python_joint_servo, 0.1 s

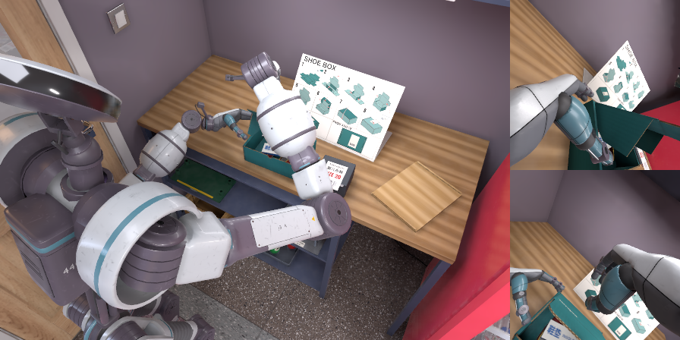R joints 73 24 -46 111 33 -89 34, 737 16 1151, 19 3 -98, 91 37 19, 44, tips 21 26 154, 30 90 154, 5 90 155. L joints 27 14 -3 98 72 -52 40, 726 92 949, 9 -99 -13, -97 -11 21, 119, tips 22 17 150, 30 -133 152, 5 -133 153. Torso joints 524. Base. Camera -82 -587 1953, 49 42 -77, 60 -80 -6
right.servo_j([1.267, 0.416, -0.797, 1.937, 0.580, -1.549, 0.593])
right.gripper.move(0.044)
right.move_thumb(0.021, 0.026, 0.154)
right.move_index(0.030, 0.090, 0.154)
right.move_middle(0.005, 0.090, 0.155)
left.servo_j([0.469, 0.244, -0.046, 1.705, 1.258, -0.916, 0.695])
left.gripper.move(0.119)
left.move_thumb(0.022, 0.017, 0.150)
left.move_index(0.030, -0.133, 0.152)
left.move_middle(0.005, -0.133, 0.153)
torso.move(0.524)
base.move(0.000, 0.000, 0.000)

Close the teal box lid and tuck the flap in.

right.servo_j([1.252, 0.426, -0.797, 1.963, 0.576, -1.554, 0.603])
right.gripper.move(0.043)
left.servo_j([0.419, 0.213, -0.067, 1.744, 1.202, -0.797, 0.749])
left.move_thumb(0.022, 0.020, 0.149)
left.move_index(0.030, -0.136, 0.150)
left.move_middle(0.005, -0.137, 0.151)
